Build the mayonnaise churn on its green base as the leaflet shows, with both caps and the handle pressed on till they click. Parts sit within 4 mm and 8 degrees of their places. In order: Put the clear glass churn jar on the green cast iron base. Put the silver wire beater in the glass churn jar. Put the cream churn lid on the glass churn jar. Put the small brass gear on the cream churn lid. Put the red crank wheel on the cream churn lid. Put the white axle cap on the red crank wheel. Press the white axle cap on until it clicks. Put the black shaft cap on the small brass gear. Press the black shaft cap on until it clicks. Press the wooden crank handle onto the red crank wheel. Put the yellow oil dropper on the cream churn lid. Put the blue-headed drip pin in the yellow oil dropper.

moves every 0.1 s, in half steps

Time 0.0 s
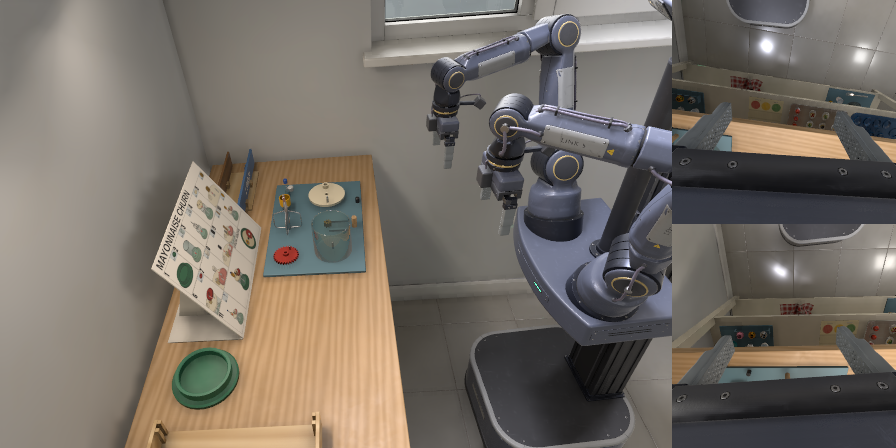C541 R568691536500600500507500400110e641623563 L580675450500600500507500400110e648621411

R502498500 L502498500
R502494500 L502494500
R502480500e500482500 L502482500e500482500
R502464500e500464500 L504464500e500464500
R502450500e500454500 L504450500e500454500
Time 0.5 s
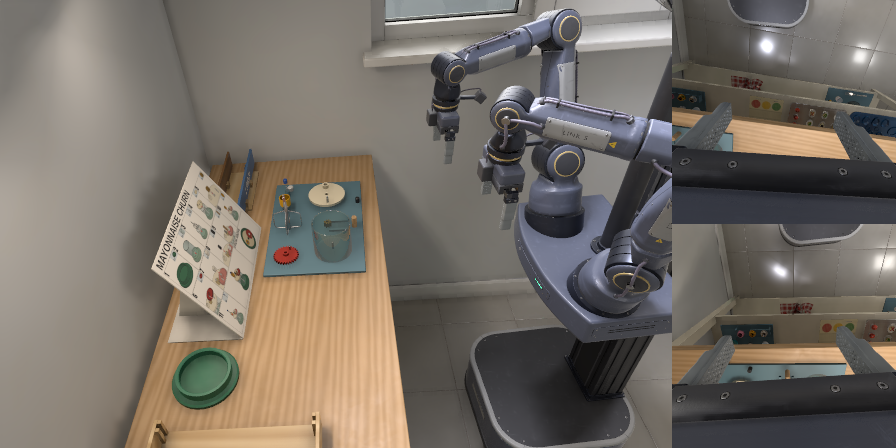C541 R568686536500600500507500400110e641620563 L580669450500600500507500400110e648618411

R504446500e500456500 L502446500e500456500
R502448500e500458500 L502450500e498458500
R502452500e500456500 L502452500e500456500
R502458500e500456500 L502458500e500456500
R504456500e500454500 L502456500e500454500
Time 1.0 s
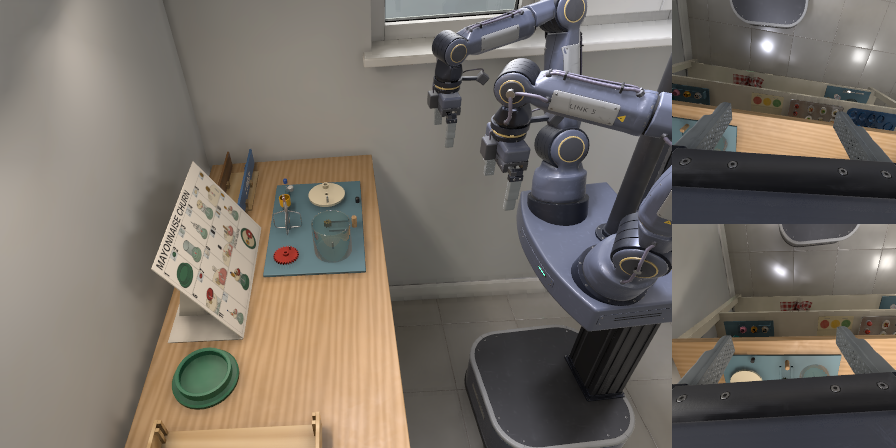C541 R568673536500600500507500400110e641608563 L580657450500600500507500400110e647606411

R504464500e500456500 L504466500e502456500
R502480500e498468500 L504480498e502468500
hold
R502500500
L502498500
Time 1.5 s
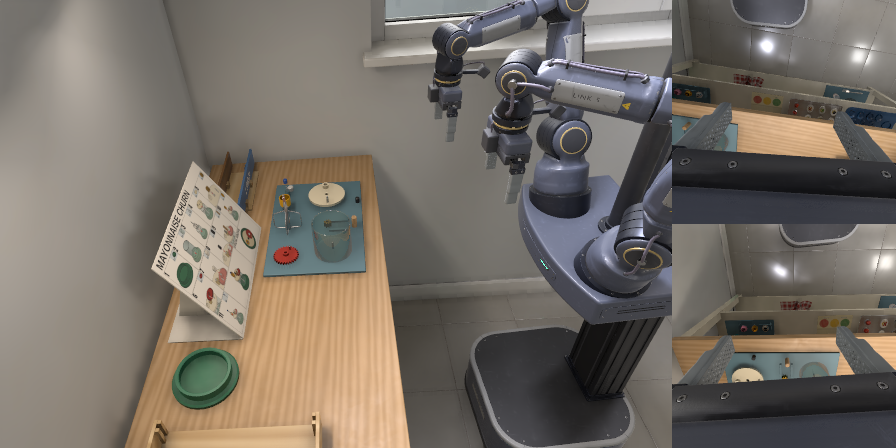C541 R568670536500600500507500400110e641602563 L580654450500600500507500400110e648600411

hold
hold
B501501497
B503502490
B507505481
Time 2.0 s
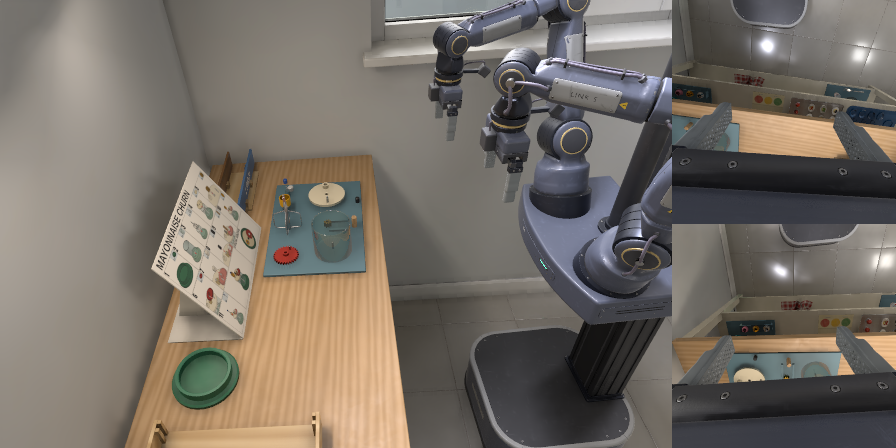C541 R569670537500600500506500400110e642602563 L579654451500600500506500400110e646600411

B510507472
B513509463
B516511454
B519513446
B521514440
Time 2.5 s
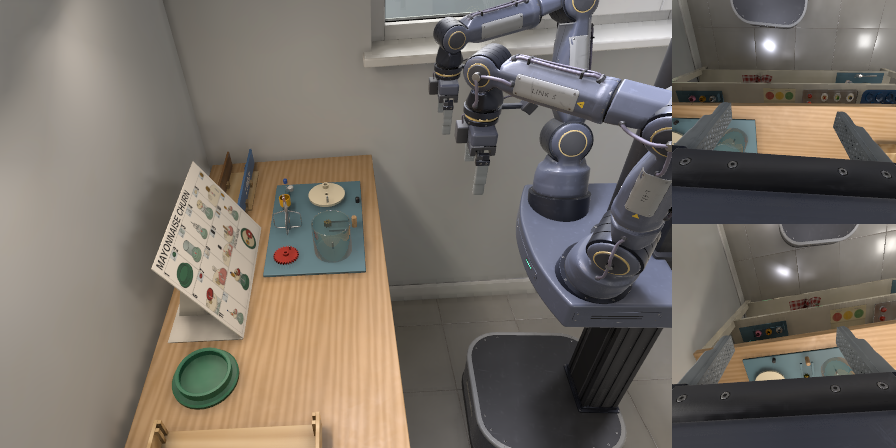C541 R570670546500600500490500401110e646602560 L567654459500600500490500400110e630600409

B524515432
B526516427
B528518421
B529519418
B530519416
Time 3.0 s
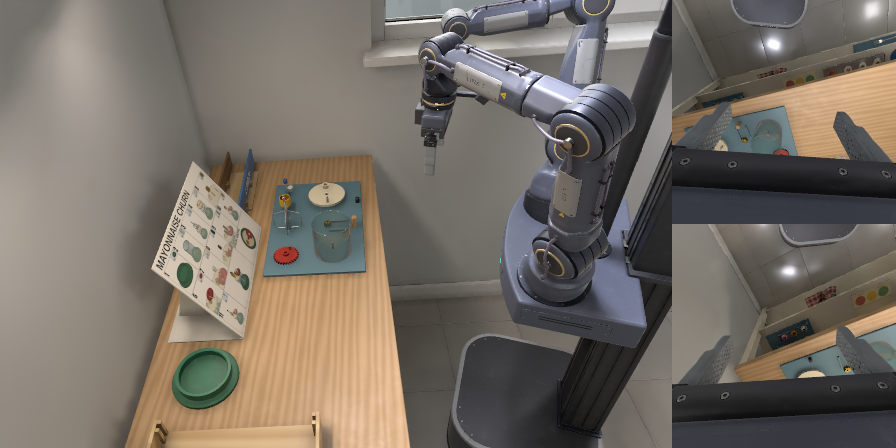C541 R576670561500600500463500407110e653602555 L550654479500600500463500407110e597600413

B530519415
B530519414
B530519415
B530519415
B529519418
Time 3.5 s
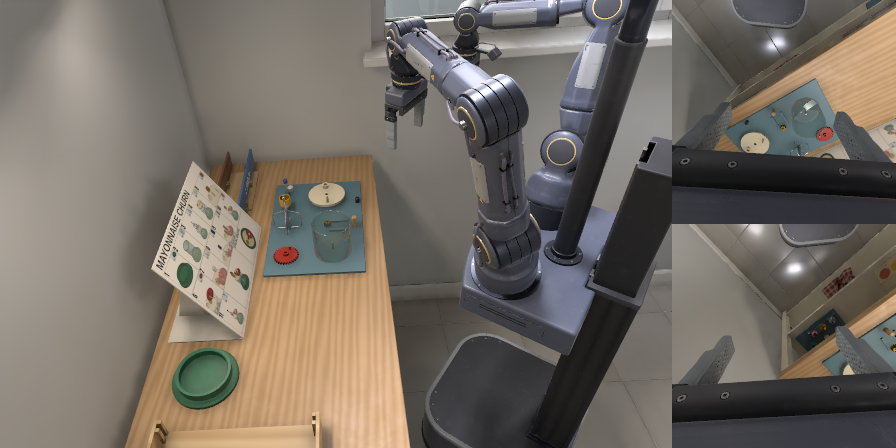C541 R588670575500600500437500422110e659602546 L538654505500600500437500422110e564600428

B528518421
B527517426
B525516429
B522515436
B520513443
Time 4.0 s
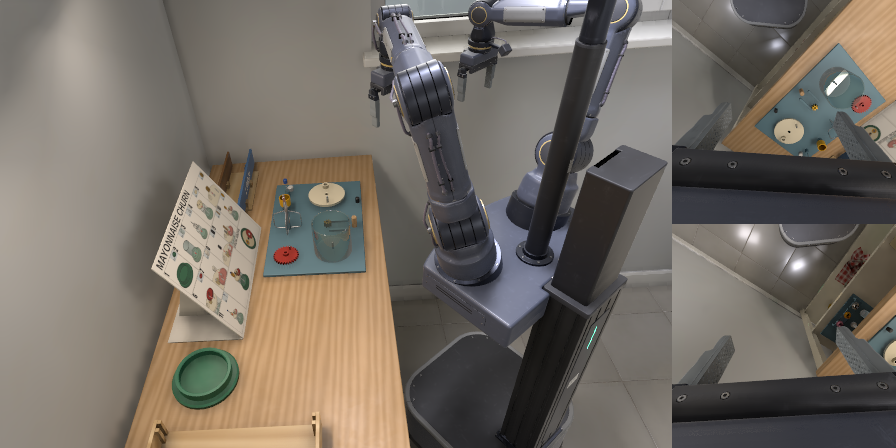C541 R601670584500600500419500441110e662602537 L534654528500600500420500441110e539600448

B517511451
B514509460
B511508468
B508506477
B505503486
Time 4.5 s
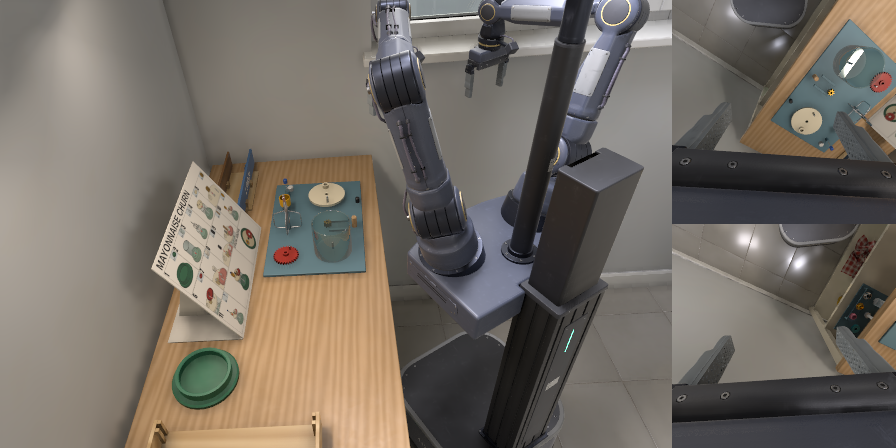C541 R607670587500600500413500451110e663602533 L534654540500600500413500451110e529600461

hold
hold
hold
hold
hold
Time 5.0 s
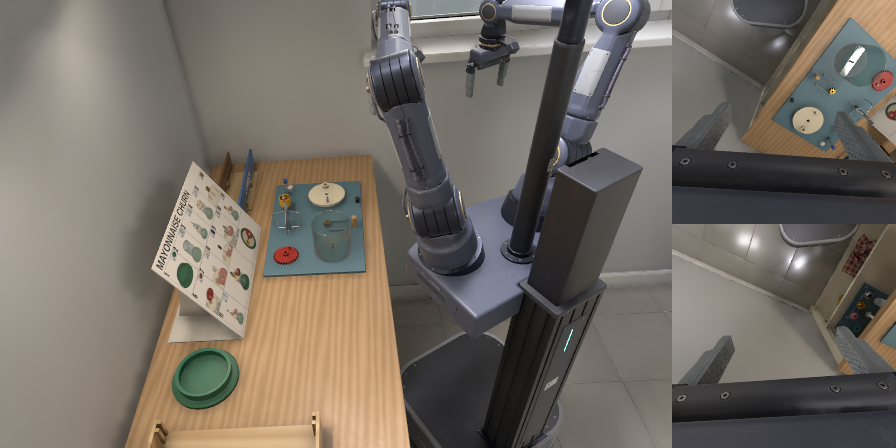C541 R608670587500600500413500451110e663602533 L535654540500600500413500451110e528600462

E504500
E522501
E551503
E585504
E616506
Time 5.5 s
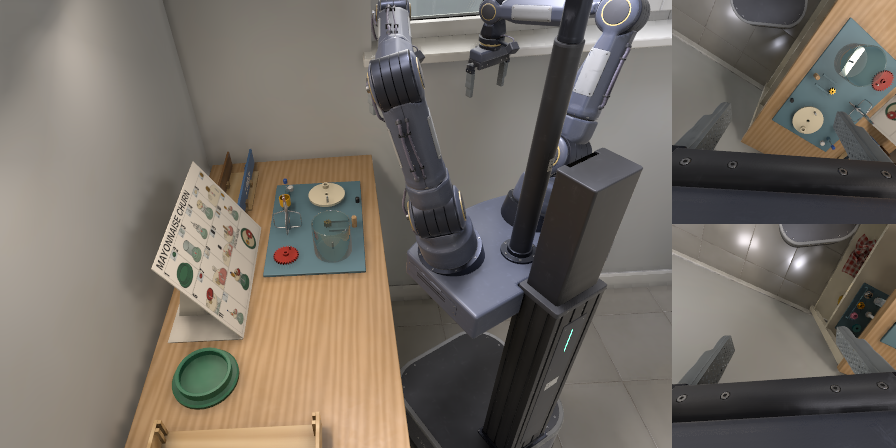C541 R608670587500600500413500451110e663602533 L535654540500600500413500451110e528600462

E640507
E653508
E655508
E646507
E626506
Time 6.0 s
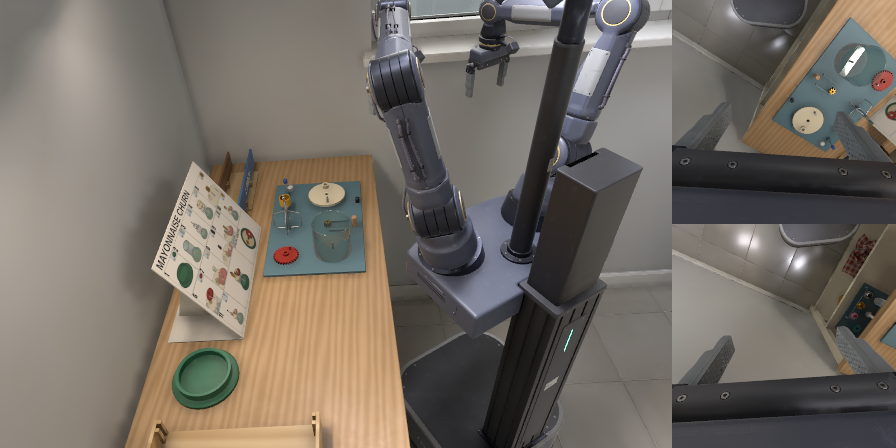C541 R608670587500600500413500451110e663602533 L535654540500600500413500451110e528600462

E596505
E559503
hold
hold
hold
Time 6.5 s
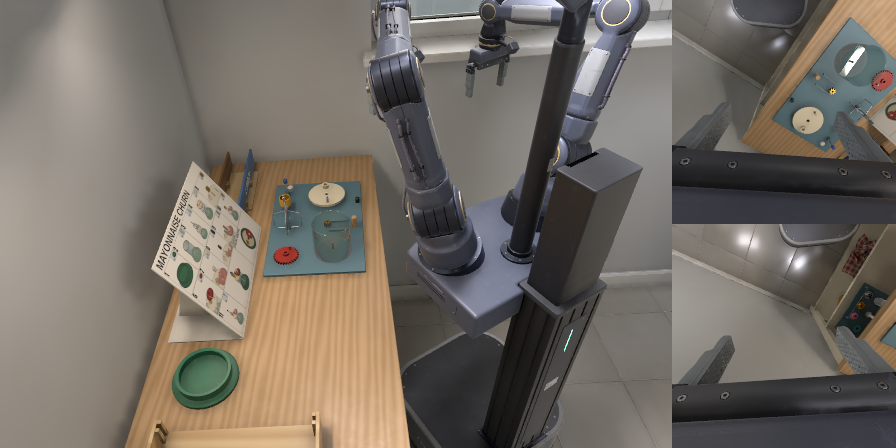C541 R608670587500600500413500451110e663602533 L535654540500600500413500451110e528600462

hold
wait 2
L485516487500494500500
L467538479500488500460
L451562470500484500460
L447574470500484500460
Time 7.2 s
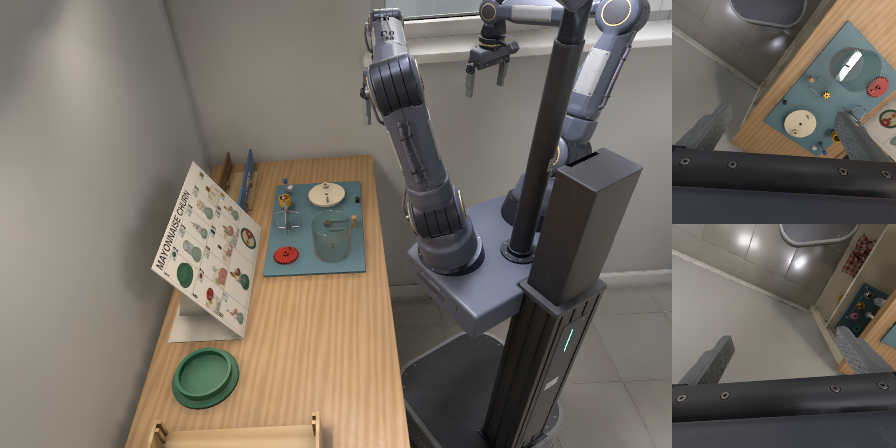C541 R608670587500600500413500451110e663602533 L529661537500600500416500445110e527600459

L443586468500484500500
L445586468502484500460
L445588468502484500460
L445590468500484502464
L447590468500486502500
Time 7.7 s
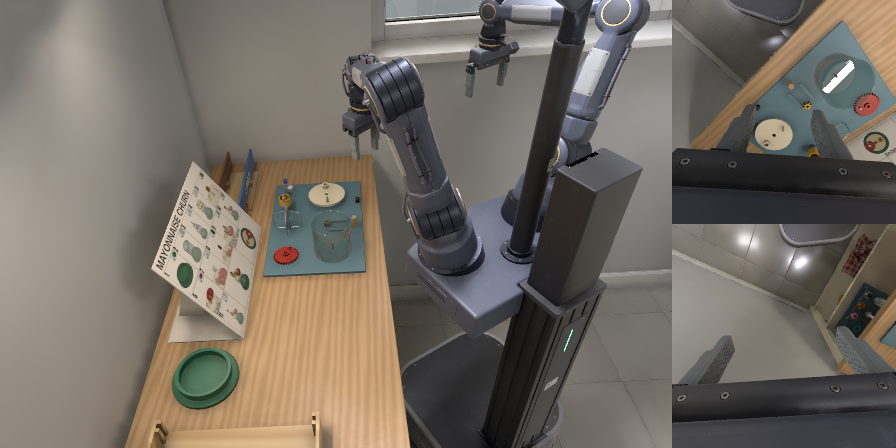C541 R608670587500600500413500451110e663602533 L514684529500600500425500434052e526601456

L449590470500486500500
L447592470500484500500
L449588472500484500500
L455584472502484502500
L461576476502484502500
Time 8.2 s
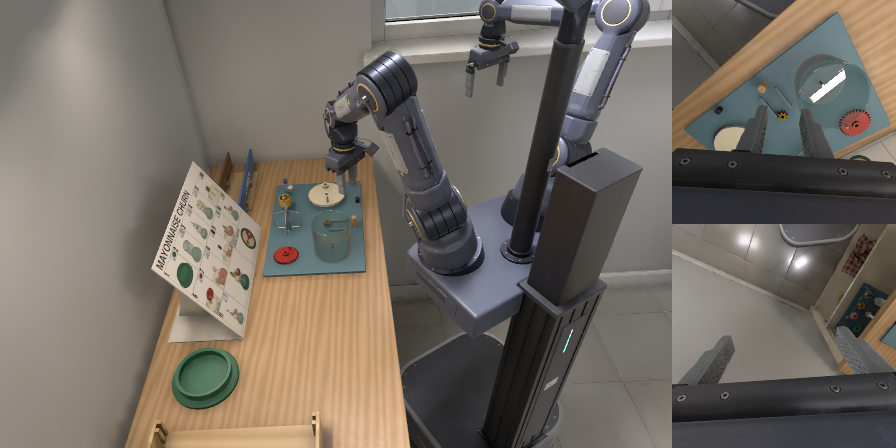C541 R607670587500600500413500451110e663602533 L501707522500600500435500424034e523602464

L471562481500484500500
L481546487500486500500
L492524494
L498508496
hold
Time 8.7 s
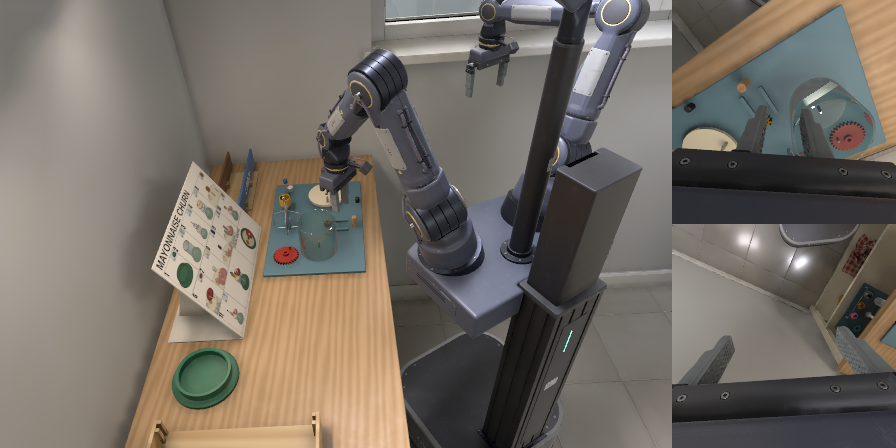C541 R607670587500600500413500451110e663602533 L496718520500600500442500418034e520603470

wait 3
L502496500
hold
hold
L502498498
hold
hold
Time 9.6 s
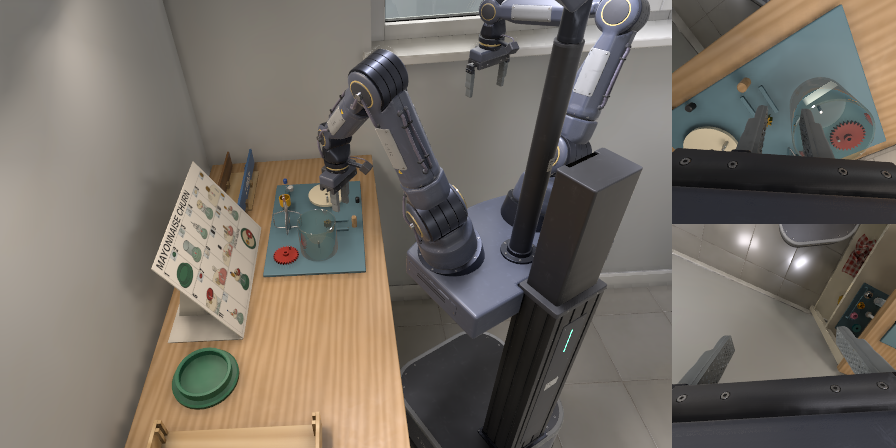C541 R608670587500600500413500451110e663602533 L497717520500600500442500419034e521603470

L480506503500496500500
L460512508500494500500
L449514512500494500500
L452514510500494500500
L470524505
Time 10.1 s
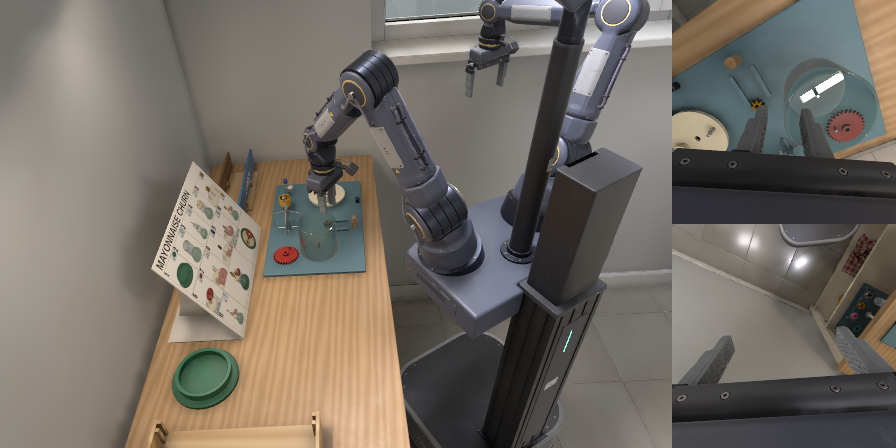C541 R607670587500600500413500451110e663602533 L486721522500600500446500416034e517605476

L490534500
L500542498
L502544498
L502536498
L502524500
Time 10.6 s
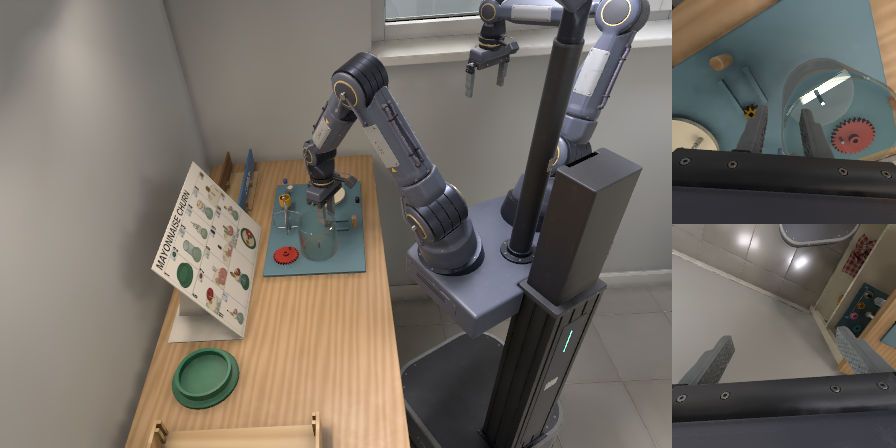C541 R607670587500600500413500451110e663602532 L486730522500600500446500416034e512609483

L502510500
hold
hold
L500500498500500500466
hold
hold
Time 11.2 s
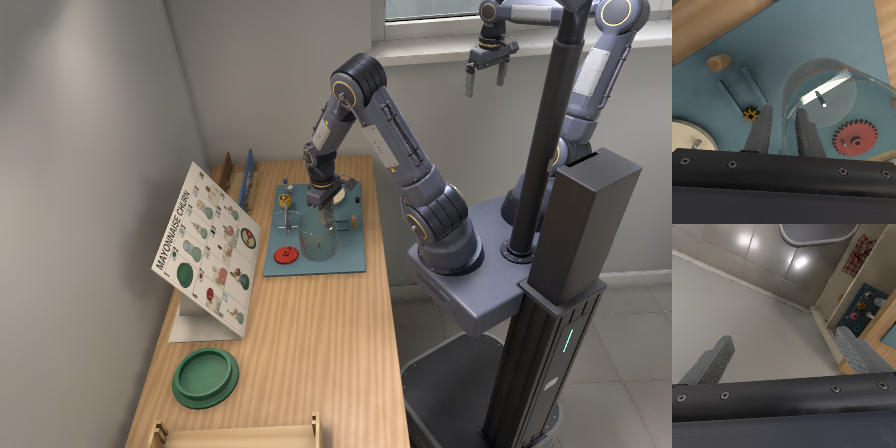C541 R608670587500600500413500451110e663602532 L486732522500600500446500416017e512610484

L502498498
hold
hold
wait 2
L502478498
L502454498
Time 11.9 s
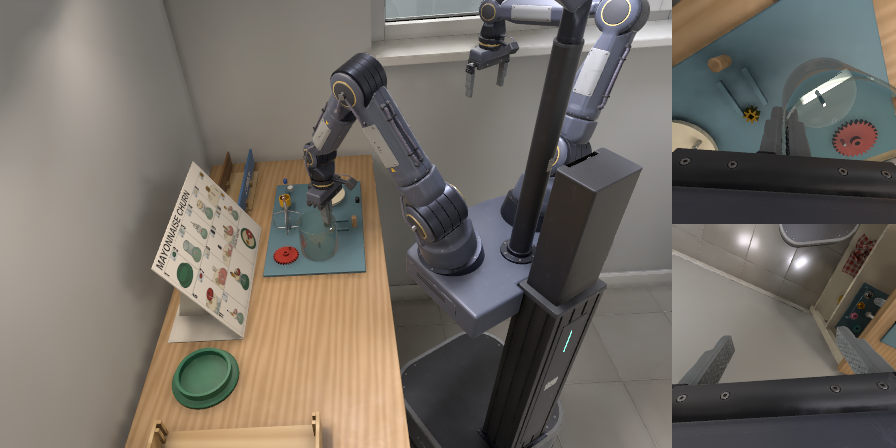C541 R607670587500600500413500451110e663602532 L486731522501600500446500416004e512609483

L500428498
L498410496
L492398488500498502500
L483398473500494502500
L468412451500494500500
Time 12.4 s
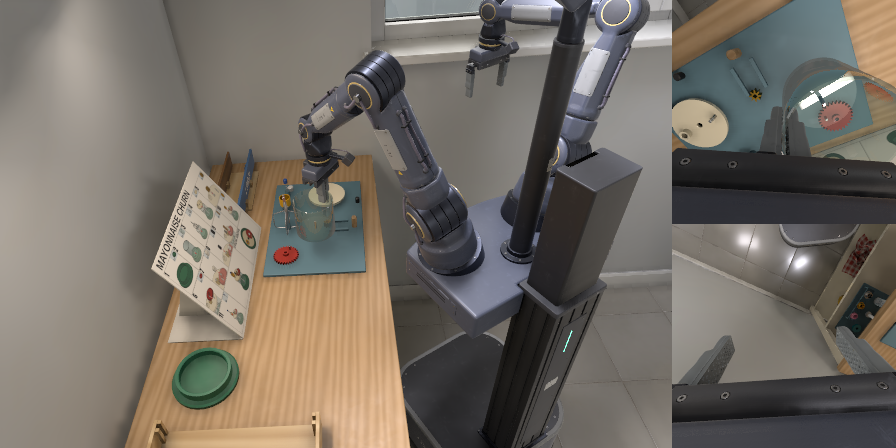C541 R608670587500600500413500451110e663602532 L484709520500600500448500415004e520603468

L455426432500494500500
L447438418500494500500
L445444414498494502500
L443448416498494502500
L443450416498494502500
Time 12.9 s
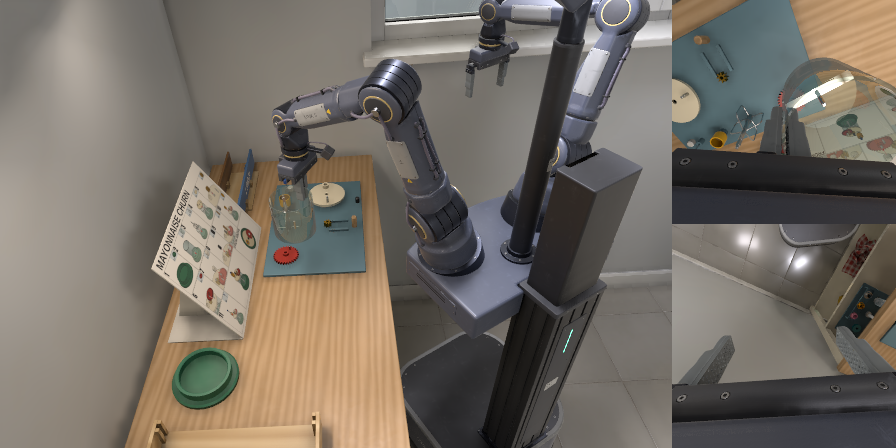C541 R607670587500600500413500451110e663602533 L471693500500600501452501412004e525602454

L443452414498494500500
L444454410498494500500
L444454412500494502500
L444456412500492502500
L442456410498492502500
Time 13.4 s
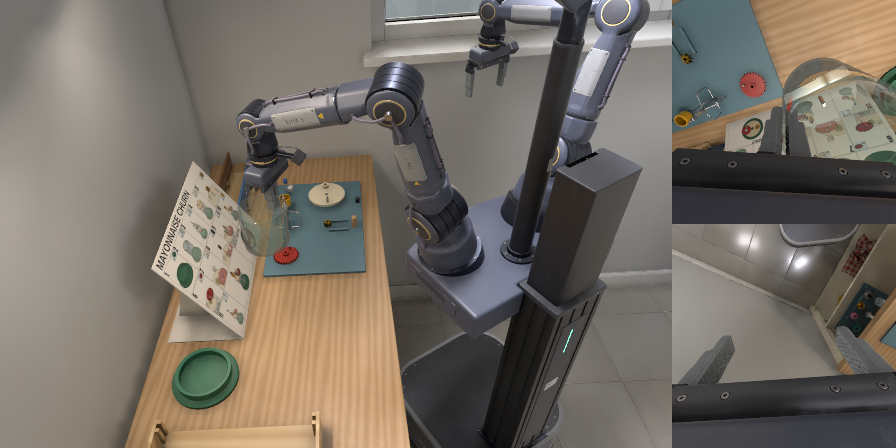C541 R607670587500600500413500451110e663602533 L456682478500600501457501409004e527602451

L442460412498494500500
L442460412498494502500
L442460410498494502500
L444460410498494502500
L444462410498494500500
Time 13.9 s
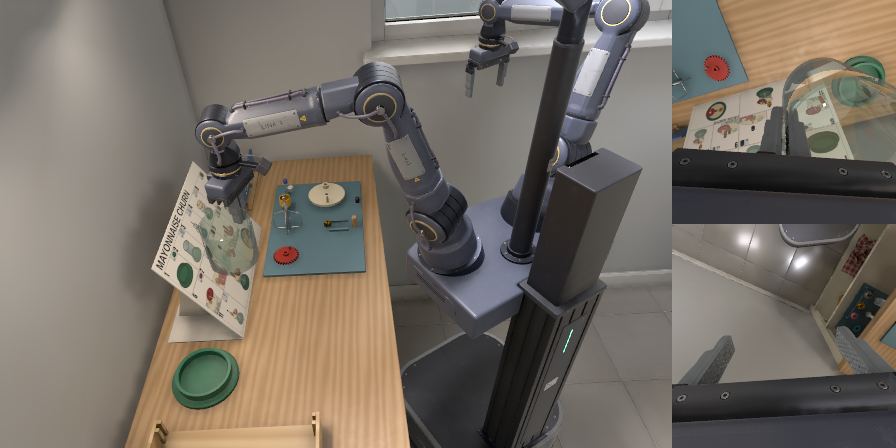C541 R607670587500600500413500451110e663602533 L440672455500600501462501407004e518604458

L442464410498494502500
L440466407498494502500
L438466405498492502500
L440472407498492502500
L444486412498494502500
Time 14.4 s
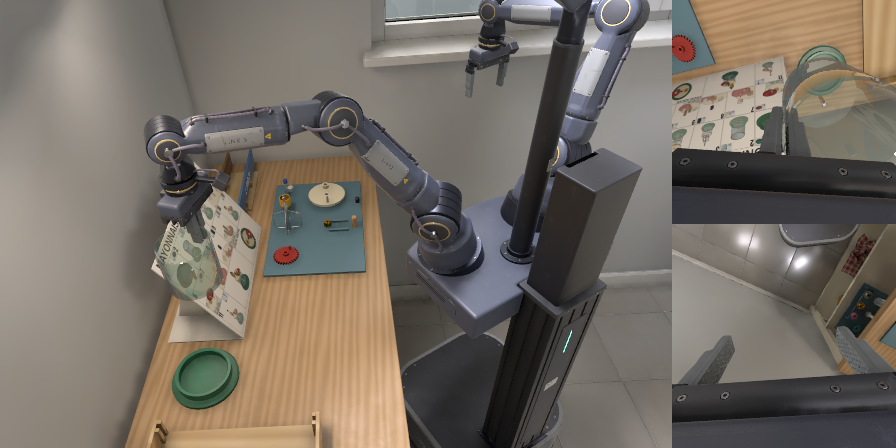C541 R607670587500600500413500451110e663602533 L425665432501600501468502405004e497618459

L451508420498494502500
L470548447
L489584480
L502602500
L506608502
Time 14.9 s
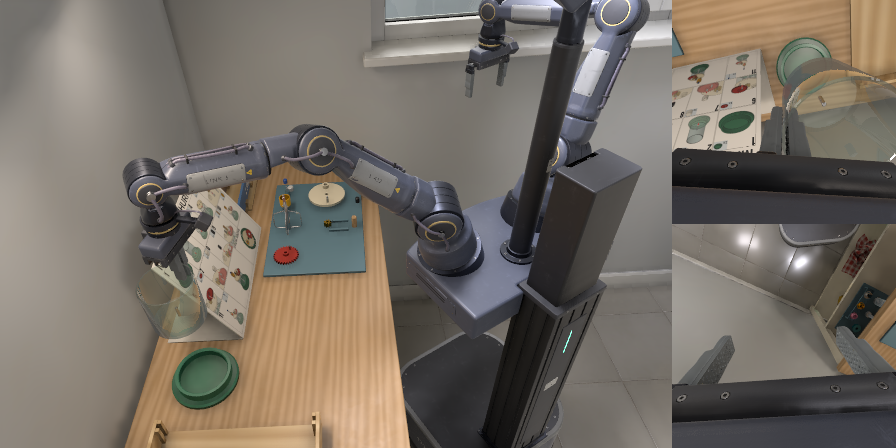C541 R607670587500600500413500451110e663602533 L417680421500600502470502404004e488628454

L504608500e493506524
L502608500
L502604500
L504602500
L504588498
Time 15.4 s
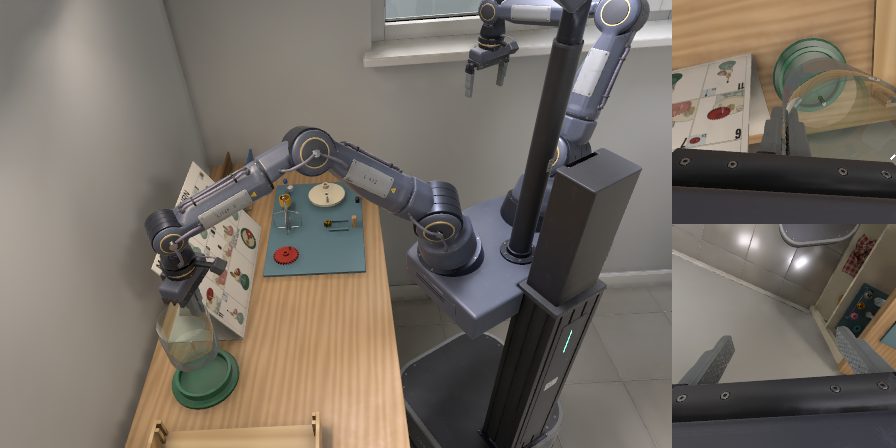C541 R607670587500600500413500451110e663602533 L417706421500600501470501404004e484632458

L504570498
L504550498
L504534500
L502518500
L502508498
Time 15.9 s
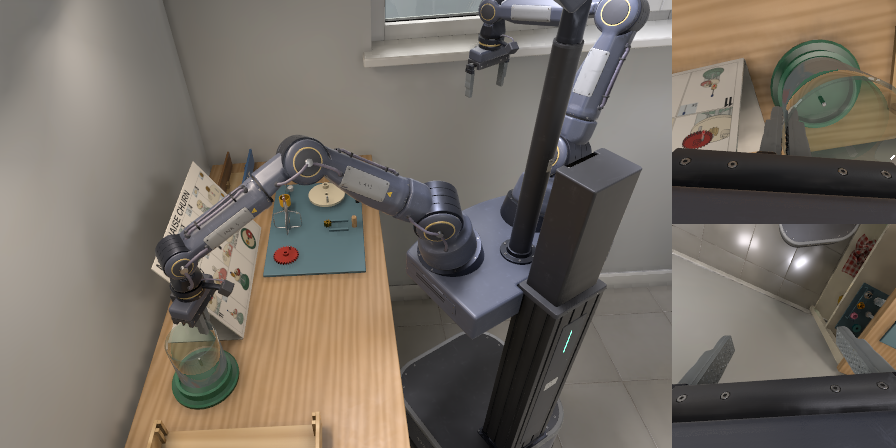C541 R607670587500600500413500451110e663602533 L418722421500600501470501404004e481636458

L502500498
hold
hold
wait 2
L504494500498500502500
hold
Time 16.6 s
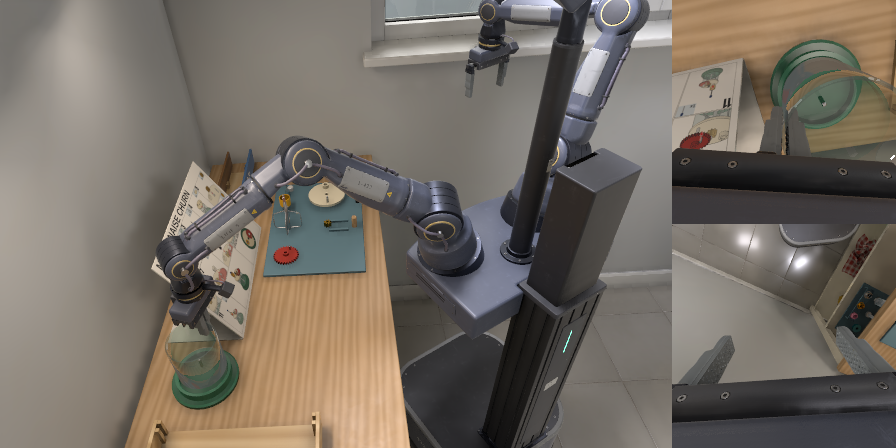C541 R607670587500600500413500451110e663602533 L418723421500600501471501404004e481636458

hold
L502494498498500500500
hold
L502496498
L502498498
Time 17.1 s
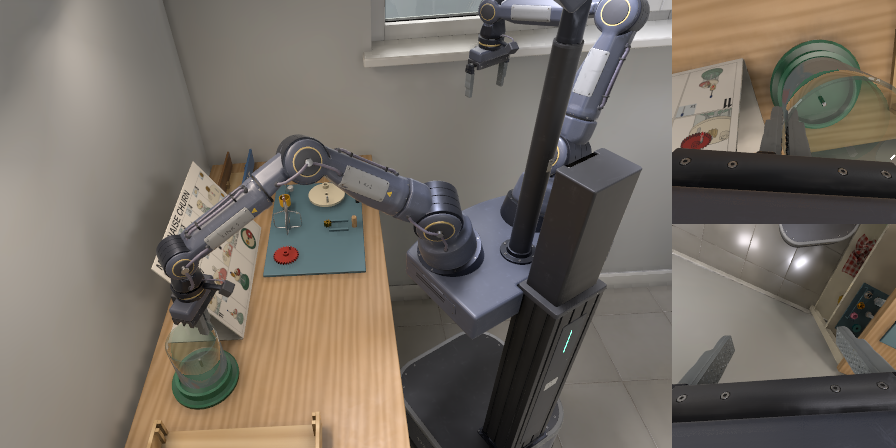C541 R607670587500600500413500451110e663602533 L418723422500600500470500404004e481636458

L498502498
L496504498
L500506498
L502506498
L502506498
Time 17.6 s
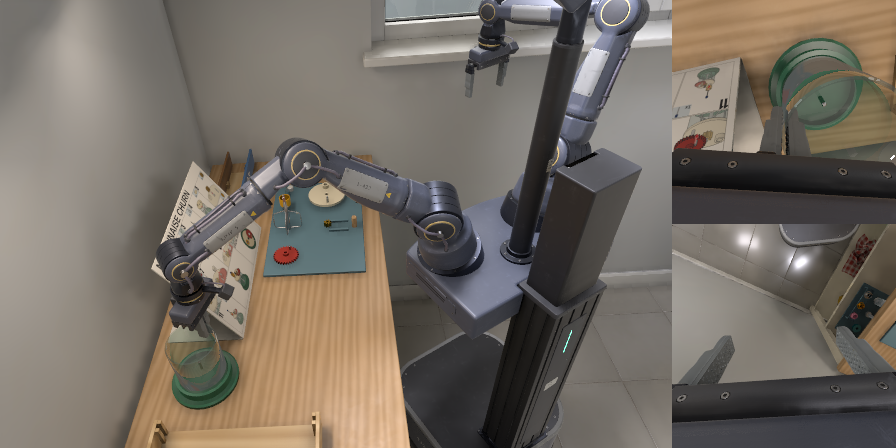C541 R607670587500600500413500451110e663602533 L417725421500600500470500404004e480638458

L502506500
L502506500
L504506498
L504506498
L502506498
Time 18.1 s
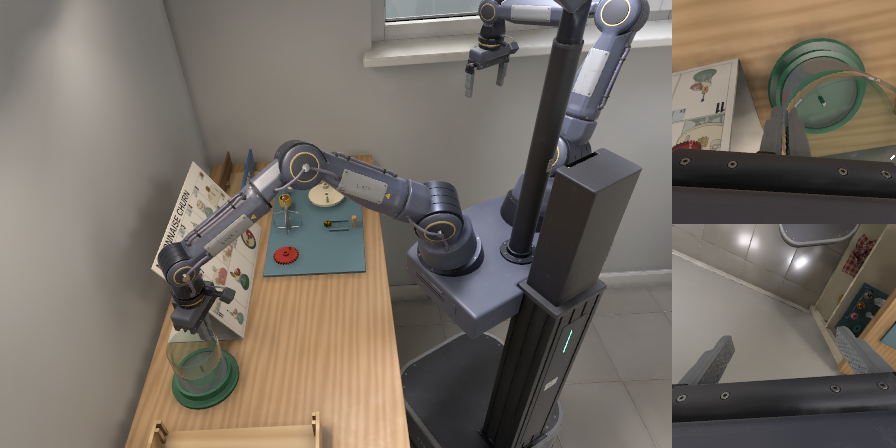C541 R607670587500600500413500451110e663602533 L417728421500600500471500404004e480639457

L502506500
L502508498
L504506498
L504506498
L502506500
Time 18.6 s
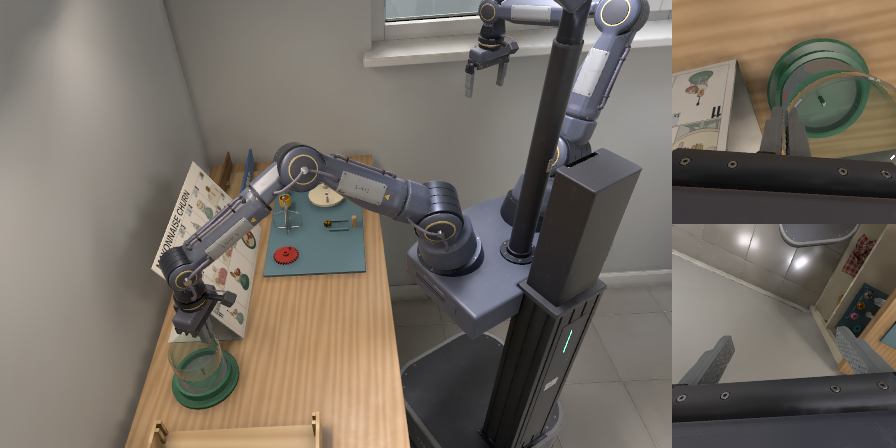C541 R607670587500600500413500451110e663602533 L417731421500600500470500404004e479640457

L502506500
L502502498
hold
hold
L502496500
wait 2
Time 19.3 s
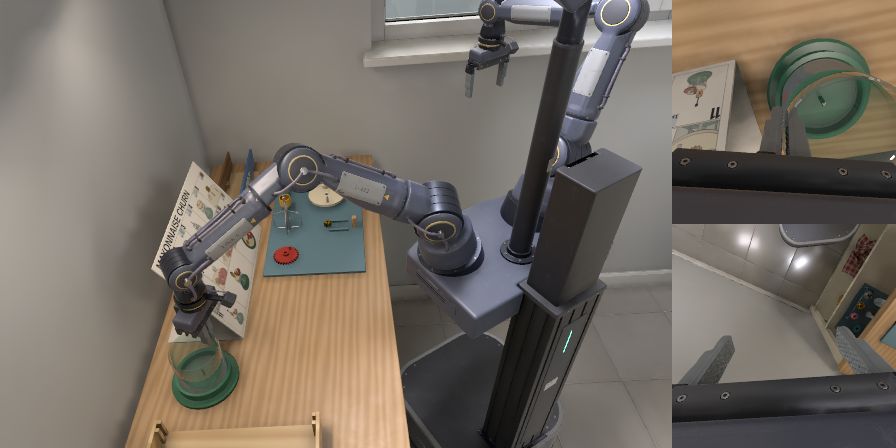C541 R607670587500600500413500451110e663602533 L417731421500600500470500404004e479640457

hold
hold
hold
L502498498500500500518
hold
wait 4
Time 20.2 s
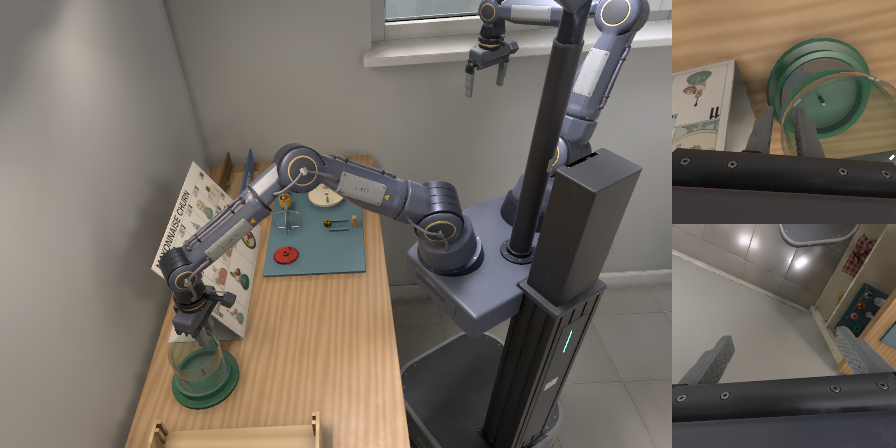C541 R607670587500600500413500451110e663602533 L417731421500600500470500404022e478641457

L504488500
L504462500
L504430500
L502404500
L502392500
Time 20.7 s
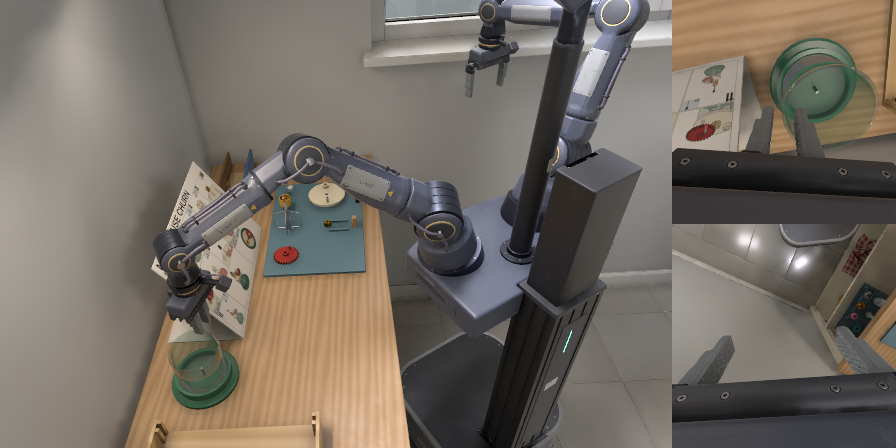C541 R607670587500600500413500451110e663602533 L417716421500600500470500404022e482635458

L504388504502498500500
L511400522502496500508
L524430559500496500500
L534468591500496500500
L538486610500496500500
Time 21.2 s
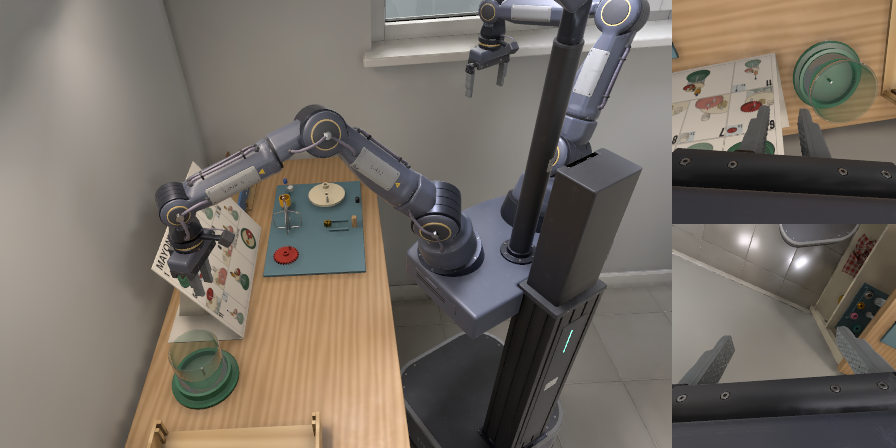C541 R607670587500600500413500451110e663602533 L422699435500600500474500404030e491623462

L538492608500496500500
L538496608500496500500
L540498610500494500500
L540500610e539472532
L540500610502496498500
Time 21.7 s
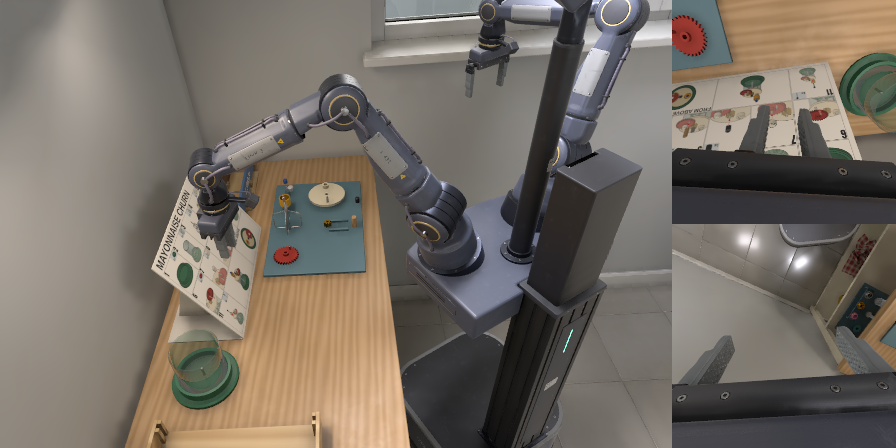C541 R607670587500600500413500451110e663602533 L431699463500600500477500403030e503613470

L540502610502496498500
L538504606500496500500
L538506610500496500500
L538506608500496500500
L538508608500496500500
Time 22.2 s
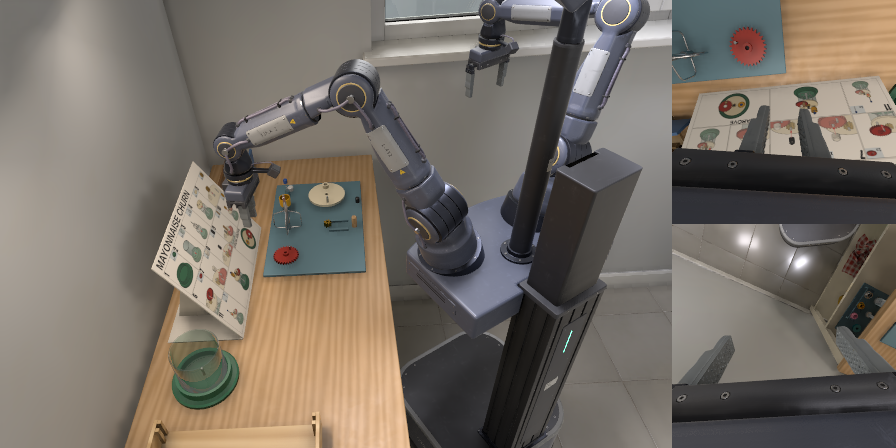C541 R607670587500600500413500451110e663602533 L440700492500600500481500402030e510609477

L538508606502496500500
L538510606502496500500
L538512608500496500500
L538516608500496500500
L536516602500496500500
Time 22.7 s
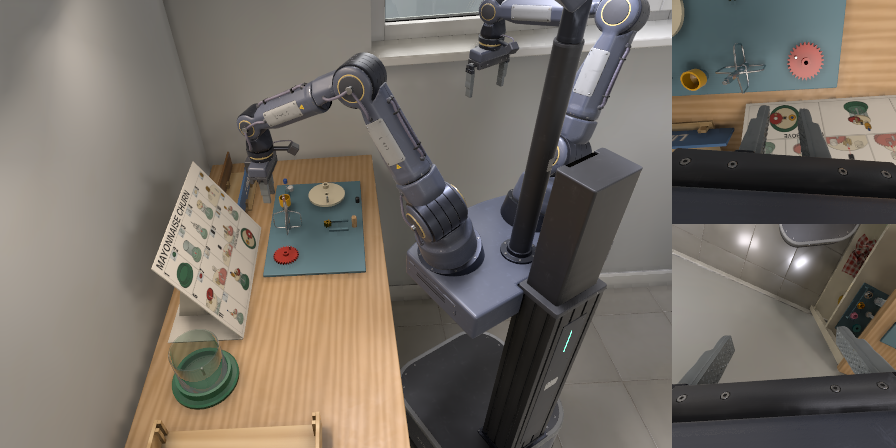C541 R607670587500600500413500451110e663602532 L448703517500600500484500401030e513610488

L532518591502496500500
L527520579502496500500
L520524557502496500500
L515522537500496500500
L507512516
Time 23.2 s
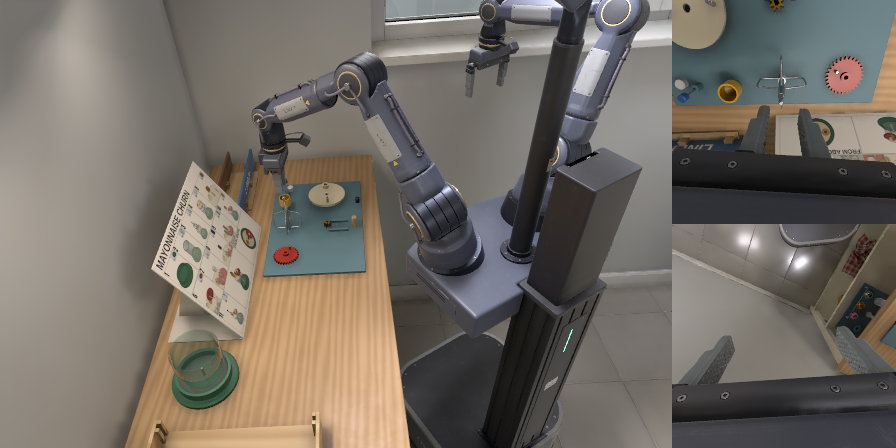C541 R607670587500600500413500451110e663602532 L454710535500600500488500401030e513614498

hold
hold
hold
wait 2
L500500496
hold
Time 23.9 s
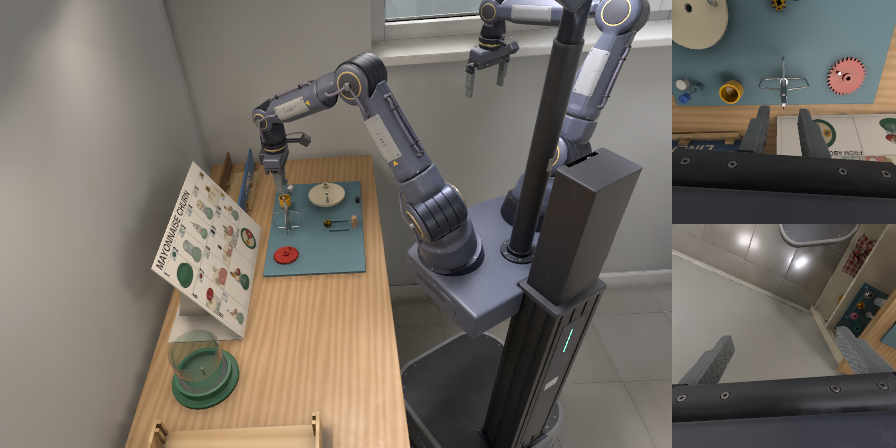C541 R608670587500600500413500451110e663602532 L454710536500600500488500401030e513614499

hold
L500498498
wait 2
L502512500500496500500
L504530502500490500500
L504552500500486500500e493520528
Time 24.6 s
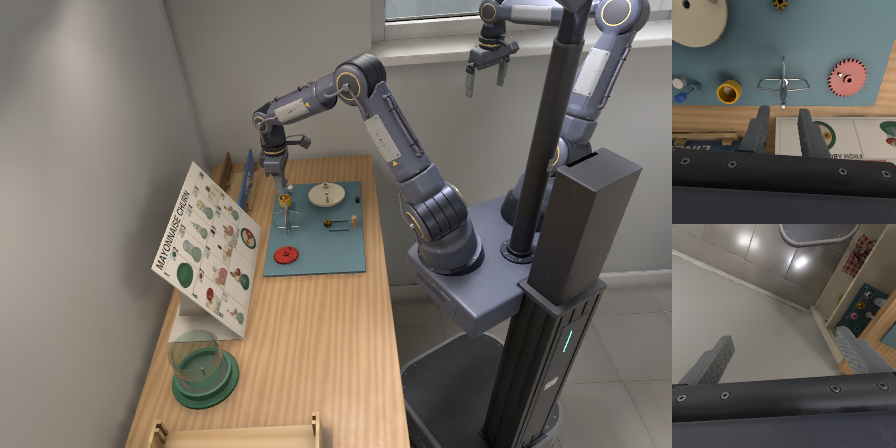C541 R608670587500600500413500451110e663602532 L454713536500600500492500400030e513615500

L504566500500486500500e489526532
L502564498e485526527
L502556498502496500500e485524521
L502538498e489518514
L502526498e492514510
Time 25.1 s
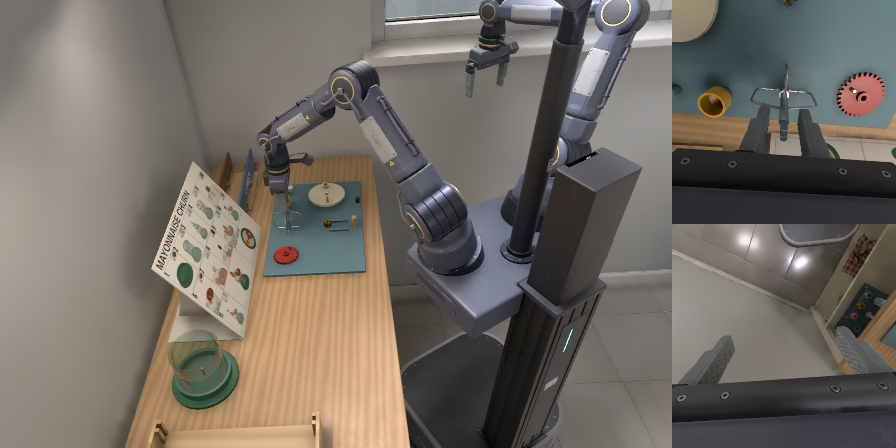C541 R607670587500600500413500451110e663602532 L455728536500600500499500400030e510621506

L502512500e494508506
hold
hold
L500498498500500500470
hold
hold
